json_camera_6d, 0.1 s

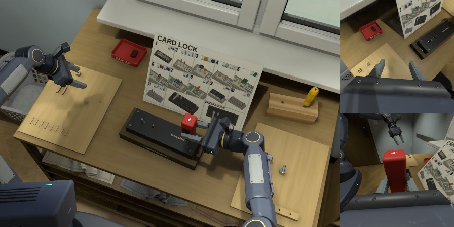R 59 53 1311, -87 -20 45, 41 -80 44, 42. L -327 -130 1430, 51 21 84, 40 80 -44, 68. Base. Camera 1413, 1 -49 -87
{"right": {"position": [0.059, 0.053, 1.311], "rotation": [-0.270, -0.569, -0.777, 0.411, -0.798, 0.441], "gripper": 0.042}, "left": {"position": [-0.327, -0.130, 1.430], "rotation": [0.760, -0.563, -0.324, 0.404, 0.800, -0.444], "gripper": 0.068}, "base": [0.000, 0.000, 0.000]}

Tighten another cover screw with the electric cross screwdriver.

{"right": {"position": [0.070, 0.059, 1.311], "rotation": [-0.267, -0.570, -0.777, 0.412, -0.796, 0.443], "gripper": 0.032}, "left": {"position": [-0.327, -0.130, 1.430], "rotation": [0.760, -0.564, -0.324, 0.404, 0.800, -0.444], "gripper": 0.068}, "base": [0.000, 0.000, 0.000]}
